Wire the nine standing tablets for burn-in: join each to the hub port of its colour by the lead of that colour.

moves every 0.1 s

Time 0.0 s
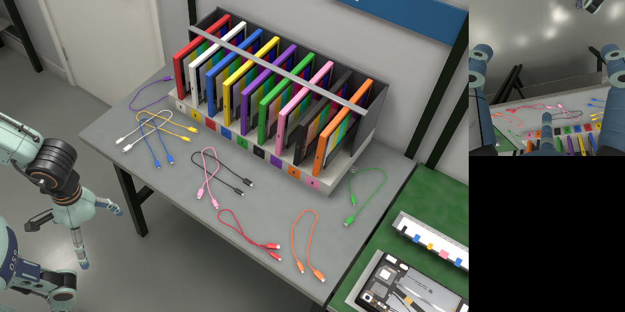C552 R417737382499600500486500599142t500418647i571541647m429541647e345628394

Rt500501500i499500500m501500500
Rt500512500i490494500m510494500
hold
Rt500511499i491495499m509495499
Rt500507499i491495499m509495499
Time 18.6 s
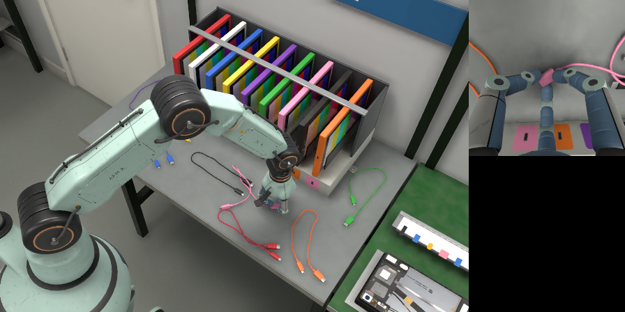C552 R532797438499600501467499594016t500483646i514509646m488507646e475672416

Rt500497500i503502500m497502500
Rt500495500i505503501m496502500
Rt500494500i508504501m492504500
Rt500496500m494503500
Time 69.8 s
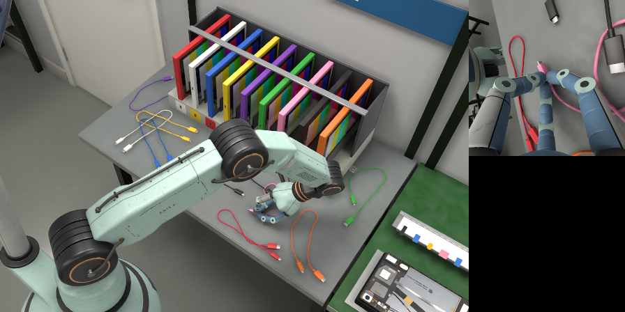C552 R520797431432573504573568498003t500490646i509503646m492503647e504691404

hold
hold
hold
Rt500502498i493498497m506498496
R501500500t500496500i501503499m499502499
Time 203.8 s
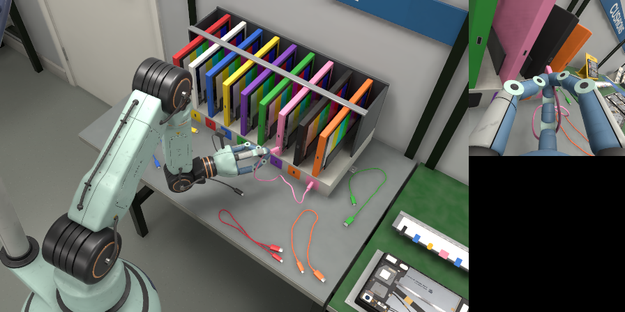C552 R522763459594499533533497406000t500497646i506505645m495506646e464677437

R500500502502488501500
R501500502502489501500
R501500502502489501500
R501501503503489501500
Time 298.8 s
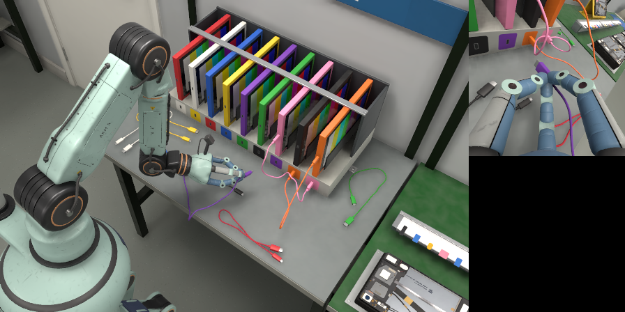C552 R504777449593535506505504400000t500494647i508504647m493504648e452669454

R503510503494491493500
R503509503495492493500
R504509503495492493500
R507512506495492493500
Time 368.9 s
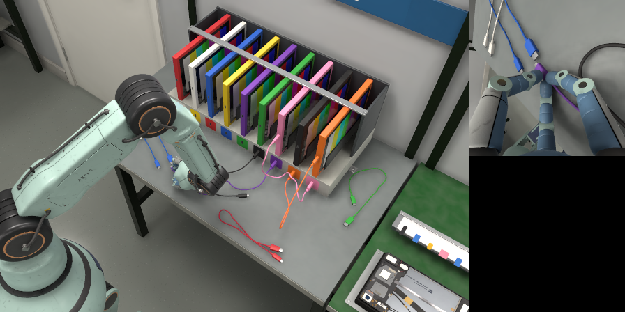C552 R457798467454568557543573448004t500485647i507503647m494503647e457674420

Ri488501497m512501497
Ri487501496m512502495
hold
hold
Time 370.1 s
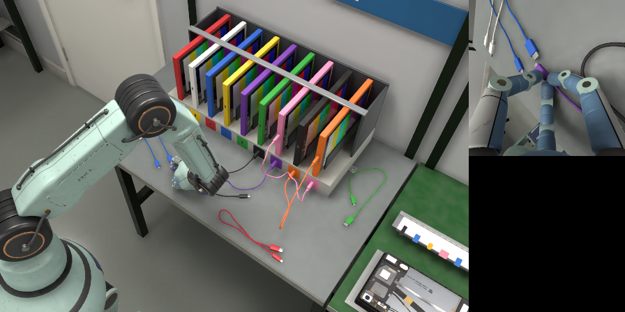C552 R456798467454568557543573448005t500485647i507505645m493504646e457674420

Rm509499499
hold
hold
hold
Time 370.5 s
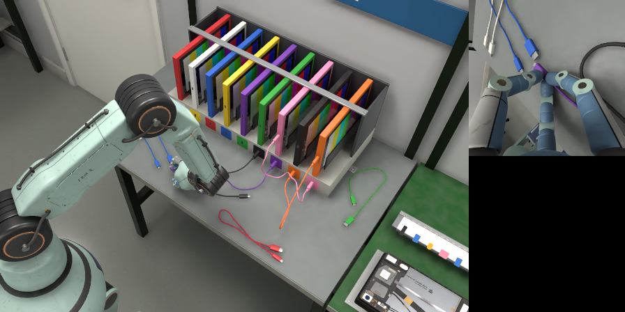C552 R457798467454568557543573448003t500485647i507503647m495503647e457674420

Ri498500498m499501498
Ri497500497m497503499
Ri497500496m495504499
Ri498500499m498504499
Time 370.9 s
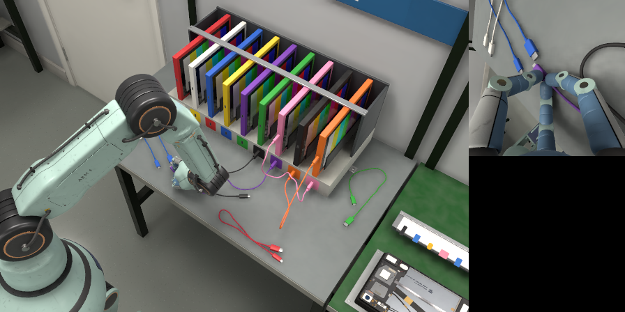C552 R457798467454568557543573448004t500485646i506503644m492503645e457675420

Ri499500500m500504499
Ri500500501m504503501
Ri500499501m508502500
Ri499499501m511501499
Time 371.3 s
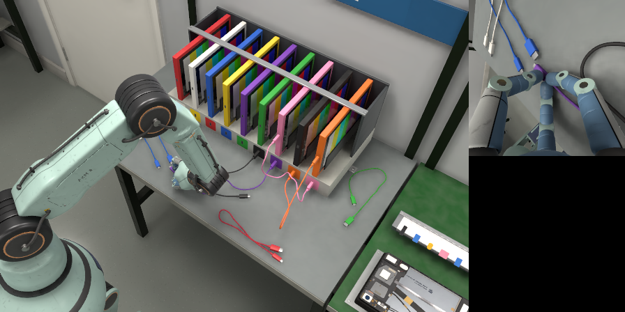C552 R456798467454568557543573448004t500485646i507503646m494503645e457675420

Ri498499501m511502499
Ri496499500m510502499
Ri494500498m509502498
Ri492501496m507502497
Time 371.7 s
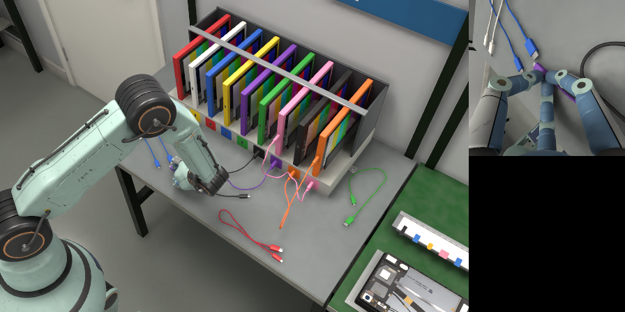C552 R456798467454568557543573448002t500485646i508502647m496502647e457674420

Ri490500494m505502496
Ri489502494m501504498
Ri487502493m499505498
Ri486502492
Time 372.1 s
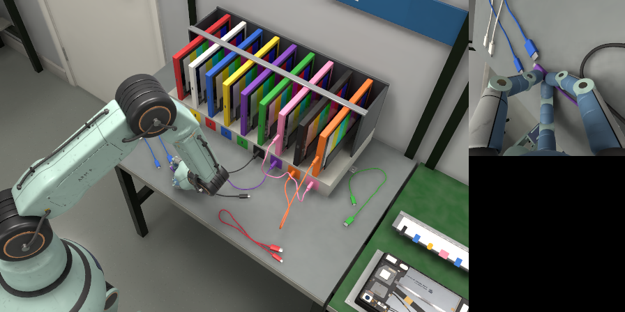C552 R457798467454568557543573448003t500485646i505503645m494504645e457675420

Ri485501491m503503497
Ri491498494m508499495
Ri496498497m513497493
Ri497498498m514496494
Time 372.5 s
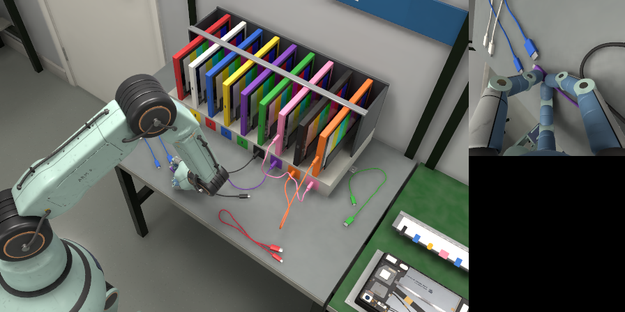C552 R456799467454568557543573448003t500485646i505503644m494503644e457675420

Ri497498498m513498495
Ri496499498m512498496
Rm513498495
Rm514497494
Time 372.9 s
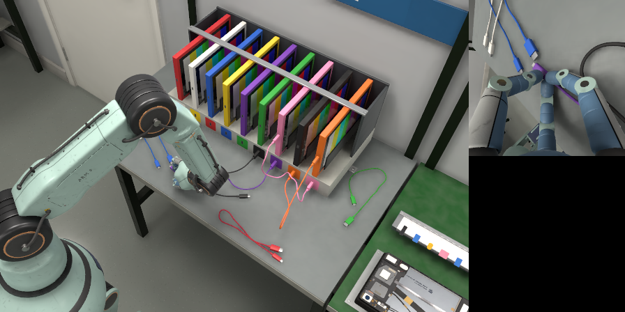C552 R456799467454568557543573448002t500485646i509502645m497502644e457675420

Rm514496492
Rm508498494
Rm502499497
Rm500500498
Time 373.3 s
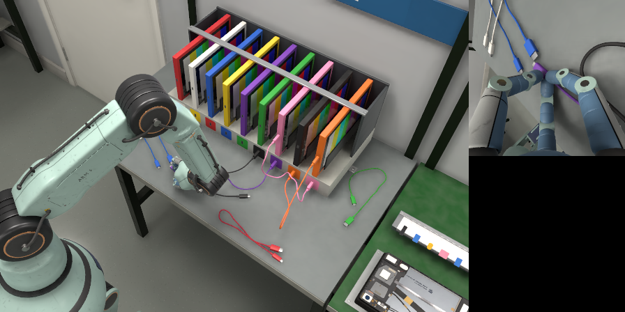C552 R456799467454568557543573448002t500485646i509502645m498501643e457675420

Rm500500499
hold
hold
hold
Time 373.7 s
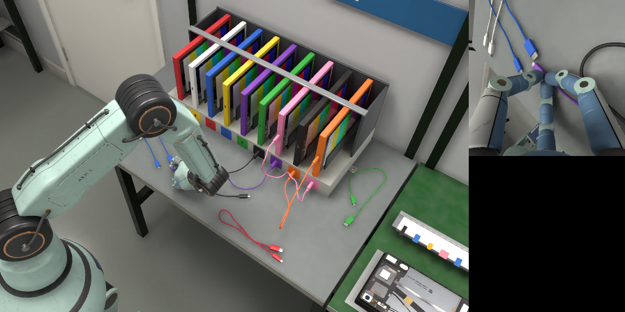C552 R456799467454568557543573448002t500485646i507502645m495502644e457675420

Rt500503500i499502502m499502503
Rt500505500i498501502m500501503
Rt500505500m502500502
Rt500505500i495499500m504499500
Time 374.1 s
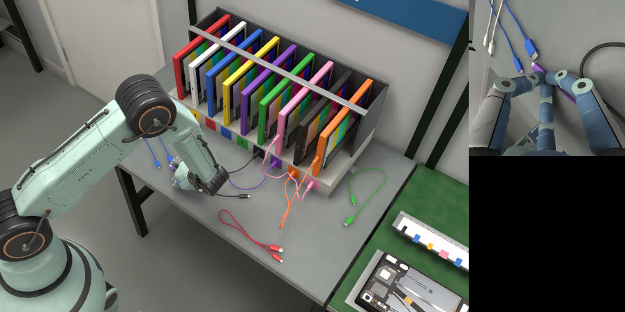C552 R457798467454568557543573448000t500489647i507502647m494502647e457674420

Rt500505500i494499500m505498500
Rt500506500i494498500m506498500
Rt500507499i494498499
Rt500509498
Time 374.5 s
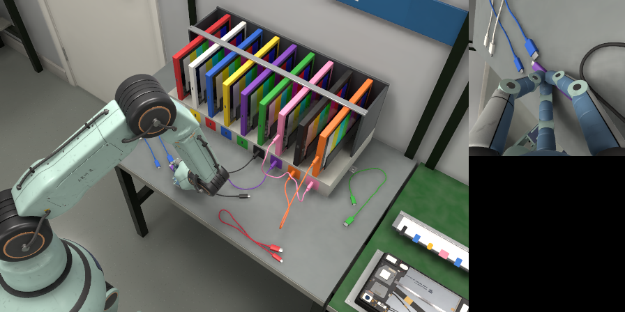C552 R457798467454568557543573448000t500490649i506501649m495501649e457674420

Rt500507497i493498497m507498497
Rt500515492i482492489m517492489
Rt500525485i471485478m528485478
Rt500532477i462480464m537480464
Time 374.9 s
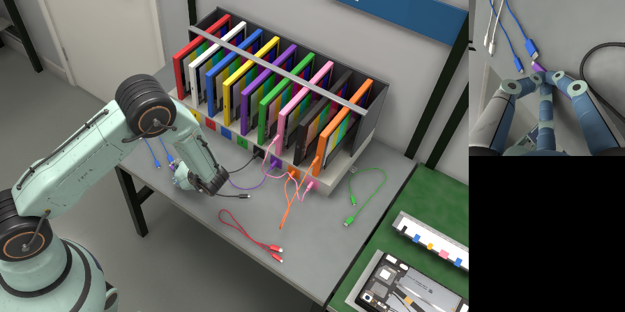C552 R457798467454568557543573448000t500492649i506501649m495501649e457674420

hold
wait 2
R500501501
R500499501
R500496501
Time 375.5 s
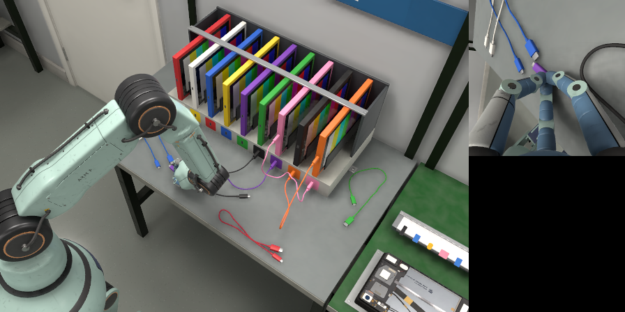C552 R457798467454568557543573448000t500493648i505501649m496502649e457674420

R499491500
R499487499
R500483500
R500483500
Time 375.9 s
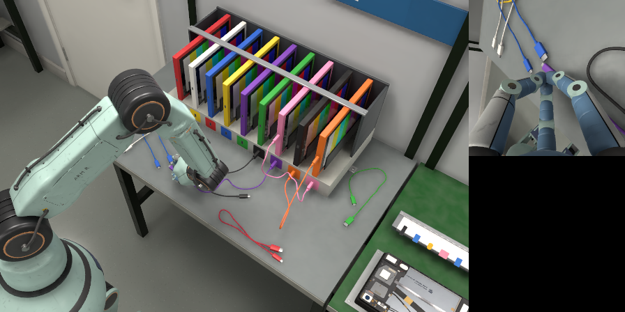C552 R456792467454568557543573448000t500493648i505501649m496502649e455670418

R500488500
Rt500503499i499501498m500500498
Rt500502499
Ri500500498m499500498
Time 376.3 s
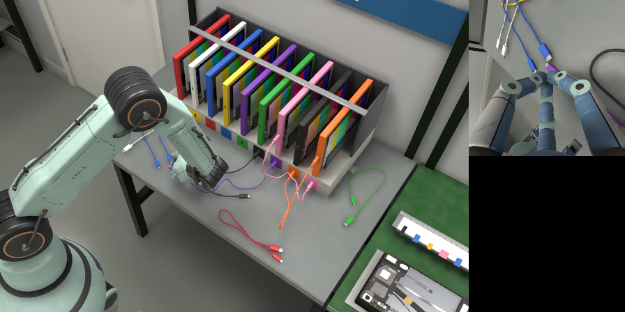C552 R456790467454568557543573448000t500492648i507504648m494504648e453668418

Rt500503497i497498497m502498497
Rt500505497i495496496m505496496
Rt500506497i493495496m506495496
R501501499i494496497
R504505496t500502498i497498498m502498498
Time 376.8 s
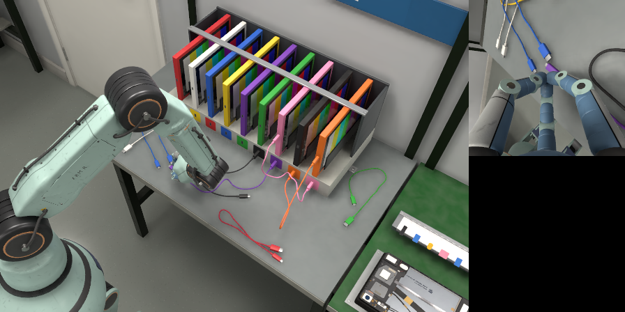C552 R457790467454568557543573448000t500493647i507503648m494504647e453668418

R506509492t500496499i503501499m496501499
R507510491t500492499i507504499m492503499
R508510491
R505506494
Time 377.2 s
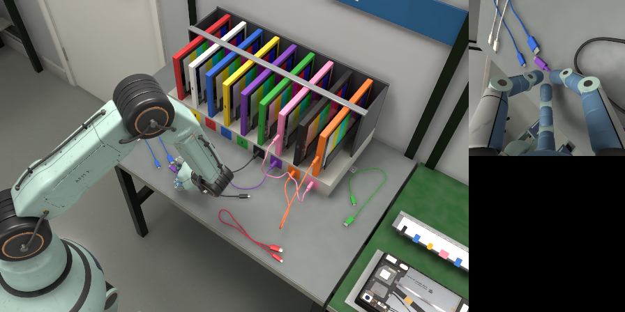C552 R460794463454568557543573448012t500485646i512506646m487506646e457671416

hold
Rm500501500
hold
R500500501
R499500502500499500500t500501500i499500500m501500500
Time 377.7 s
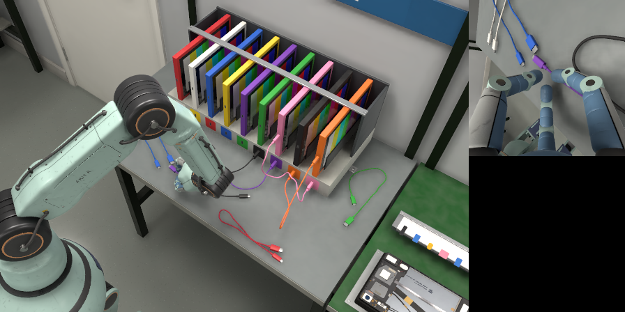C552 R460794463454568557543573448015t500485646i514507647m486507646e457672416

R497501504500498500500
R497501505500497500500
R497500505500496500500
R497500505500496500500
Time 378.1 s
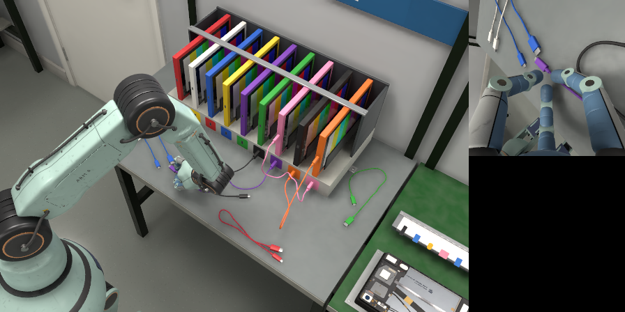C552 R459795465451568555546573450013t500486646i513507647m487507646e457672418

R497500505500497500500
R497500505500497500500
R497500505500496500500
R497501505500496500500
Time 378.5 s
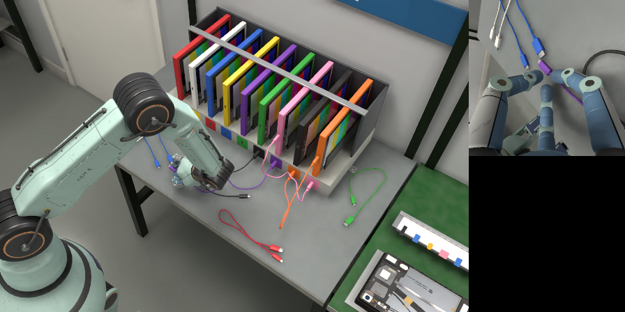C552 R457795467448568552548573452013t500486646i513507647m487507646e456673419

R497502505
R496502504
R496502503
R497503503
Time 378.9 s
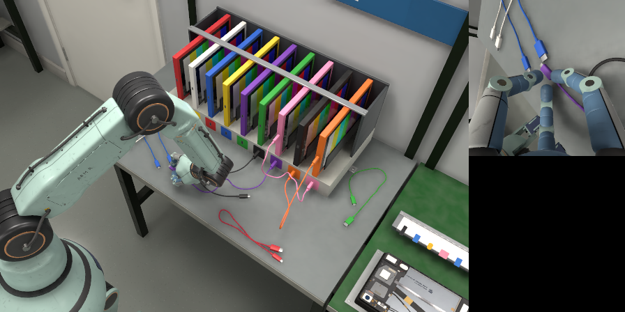C552 R456795469447568551549573453013t500486646i513507647m487507646e456674421

R498504503
R498503502
R499503500
R500503500
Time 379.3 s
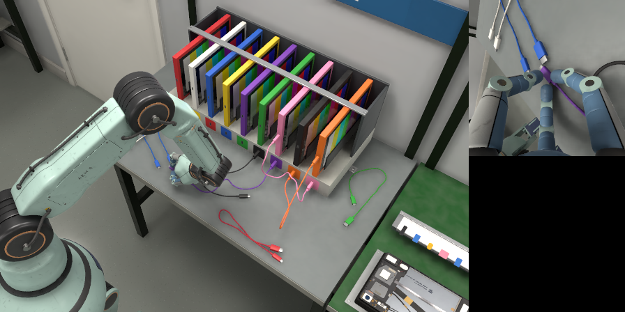C552 R455797470447568551549573453013t500486646i513507647m487507646e456675422

R501502500
R500502500
R500502500
R500503500
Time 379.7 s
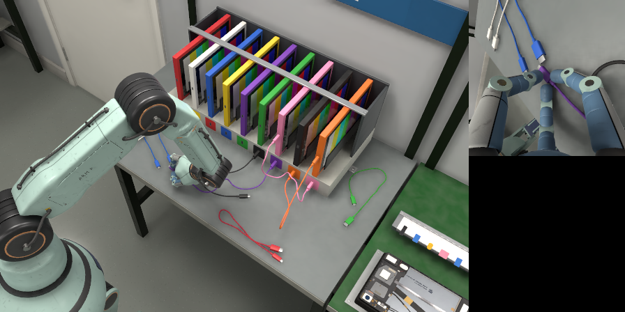C552 R455798470447568551549573453012t500486646i513506646m487506646e456676422

R500503500m500501501
R500500500m500502501
Ri500503501m500503502
Rm500503501
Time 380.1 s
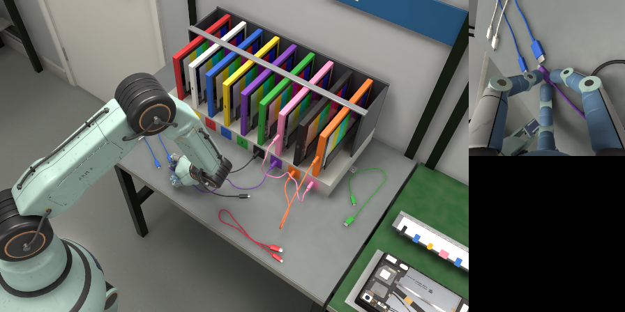C552 R455798469447568551549573453012t500485646i513506646m488506647e456676422

Rm500503501
Rm500504501
hold
Ri500503501
R500502500
R500503500i500503500
Rm499505500
Rm499505501
Rm499506501
Ri501504501
Ri492497499m508497499
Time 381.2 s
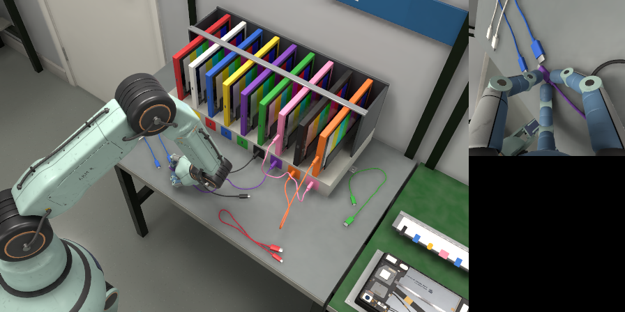C552 R455798469447568551549573453012t500485646i512506646m488506646e457676422

Ri492498500m509498500
Ri491498500m509499500
Ri491499499m510500499
R500501500i489499498m511500497
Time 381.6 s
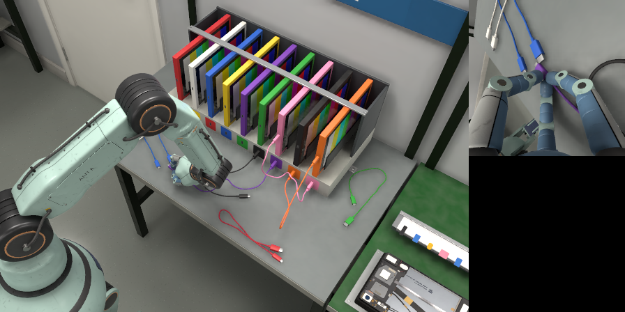C552 R455798469447568551549573453003t500486646i507503647m494503647e457676422

Ri489499496m512500495
hold
Ri502503499m498503499
Ri506506500m495505500
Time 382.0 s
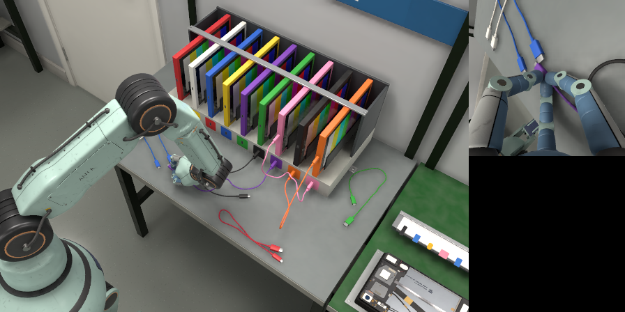C552 R455798469447568551549573453003t500486646i506503647m494503647e457676422

Ri506507500m494507500
Ri504507499m497506499
Ri500505499m499505499
Ri497503500m503503500
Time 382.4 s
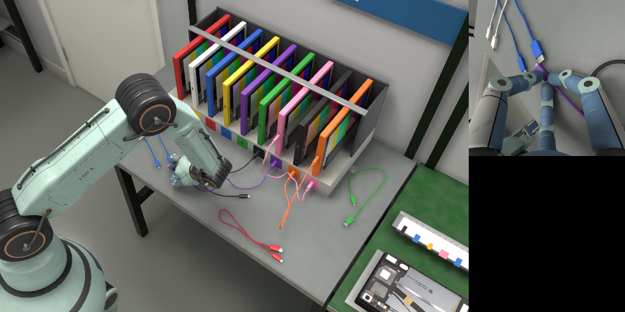C552 R455798469447568551549573453007t500486646i509505644m492505644e457676422

Ri493501501m506501501
Rt500504500i500499502m500500502
Ri499499501m501499501
Rt500504500i497498501m503498501
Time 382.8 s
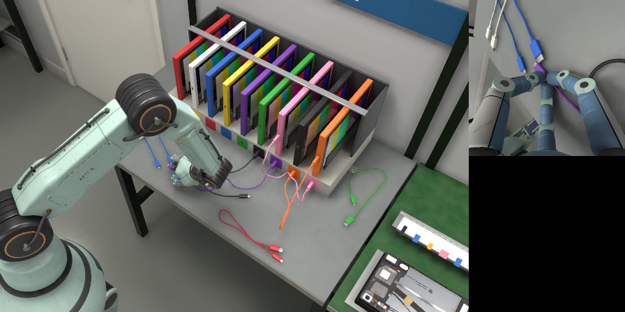C552 R455798469447568551549573453002t500489646i507504646m493503646e457676422

Rt500504500m503499501
Rt500504500i496498500m504499500
Rt500505500i494498500m506498500
Rt500506499i493498499
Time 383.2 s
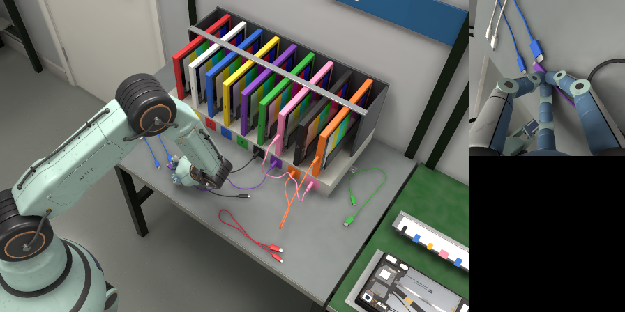C552 R455798469447568551549573453000t500490648i506502648m494502648e457676422

Rt500507499m507498499
Rt500509498
Rt500509498i495499498m505499498
Rt500512494i486494492m514494492
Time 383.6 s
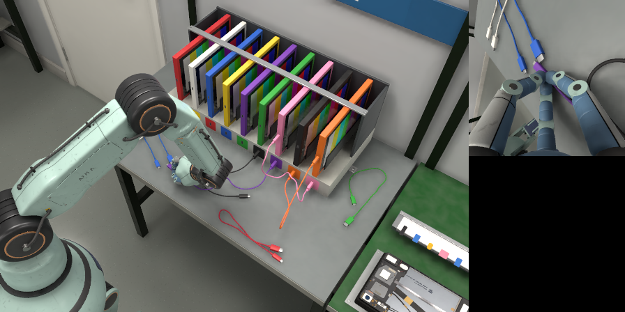C552 R455798469447568551549573453000t500491650i506502649m494502649e457676422

Rt500521487i475487482m525487482
Rt500530479i465481468m535481468
Rt500532477i462480464m538480464
hold
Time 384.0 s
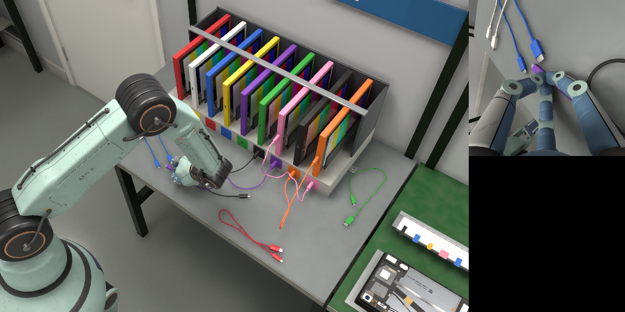C552 R455798469447568551549573453000t500493648i505502649m495502649e457676422

hold
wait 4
R500499501
R500496501
R500492500t500530478
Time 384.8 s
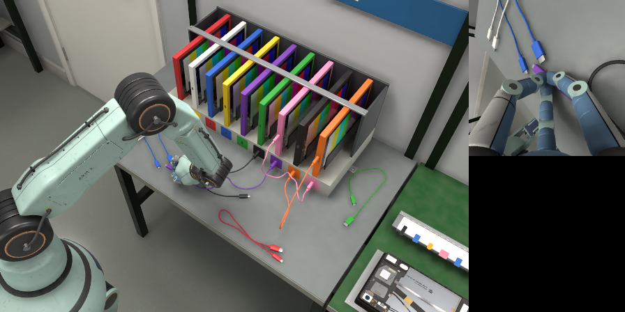C552 R455797469447568551549573453000t500494648i505502649m495502649e456675422

R500487500
R500483500
R500482500
R500488500
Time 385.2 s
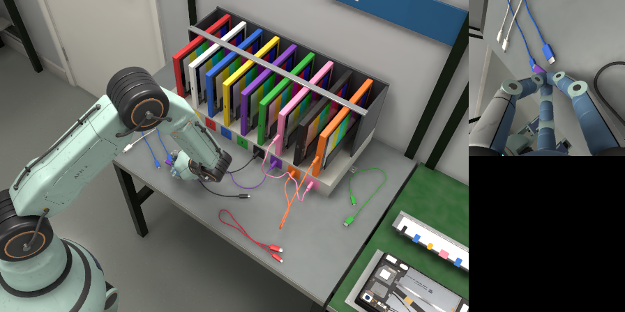C552 R455790469448568551549573453000t500494648i505502649m495502649e454670420

hold
hold
hold
hold
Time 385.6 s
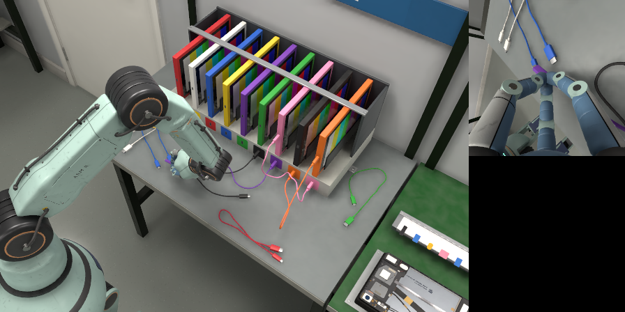C552 R455790469447568551549573453000t500494648i505502649m495502649e453669420

R504498499
R509495498
R514493498
R517492497
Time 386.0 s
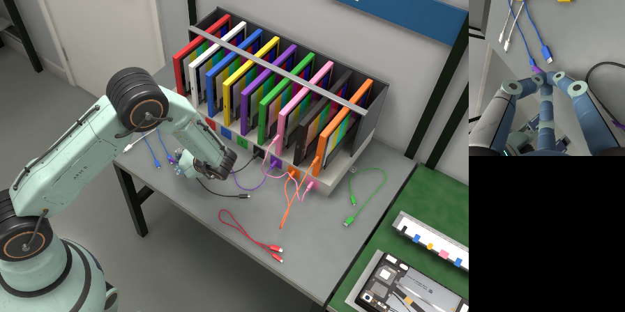C552 R460788469447568551549573453000t500494648i505502649m495502649e454669419

R519491496
R521490496
R521490497
R520490497
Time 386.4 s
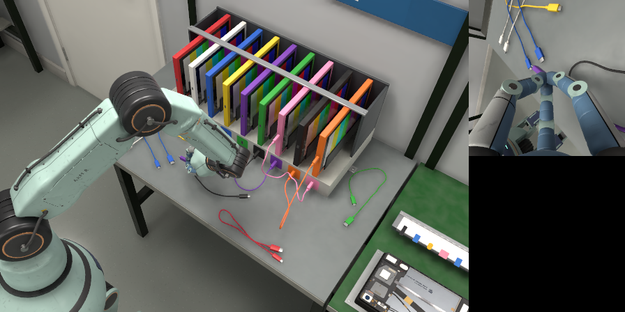C552 R468783467447568551549573453000t500494648i505502649m495502649e456669416

R514492499499504501500
R507493501499509503500
R505492502499513504500
R506491503498516505500
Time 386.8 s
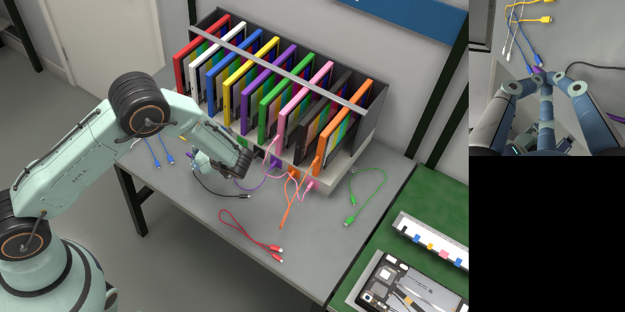C552 R472780468452567557538574445000t500494648i505502649m495502649e456668414

R507490504498518506500
R507491504499518507500
R507491503499518506500
R507490503499518506500
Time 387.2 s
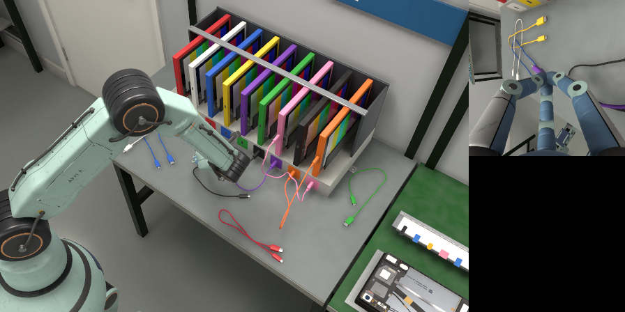C552 R476775470463564567515575436000t500494648i505502649m495502649e454664411

R507489503499518507500
R508489503499518507500
R508490503499517506500
R507491504499517506500
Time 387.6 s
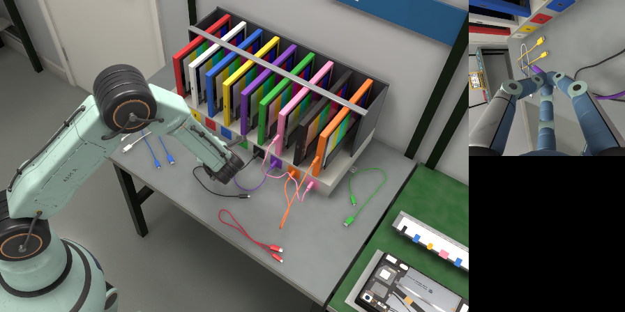C552 R479771471475562574490574434000t500494648i505502649m495502649e451659410

R507490504499517507500
R507490503499518507500
R508491503499518507500
R508491502500518507500
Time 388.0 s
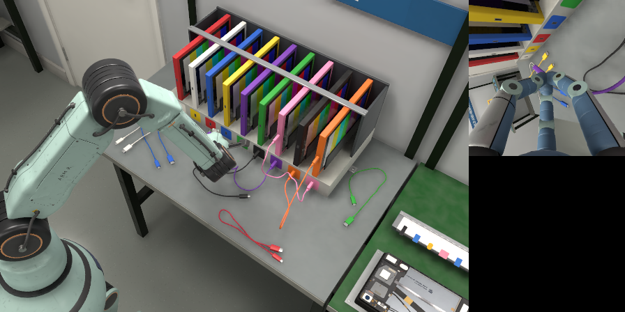C552 R483767473489562578464571439000t500494648i505502649m495502649e447655409

R508491502500517507500
R508492502500517507500
R508493502500517507500
R508493502500517507500
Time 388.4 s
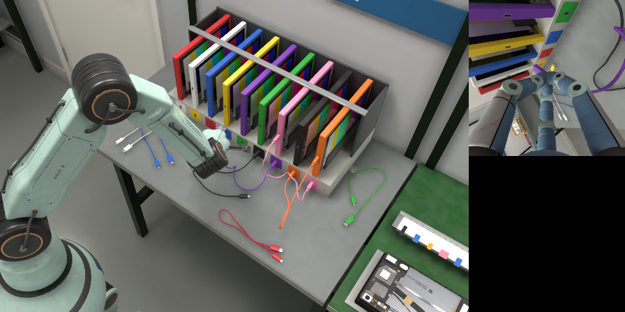C552 R487764474503561579443566451000t500494648i505502649m495502649e443652408

R508492501501517508500
R508493500501517508500
R509494501501517508500
R508494501501517507500
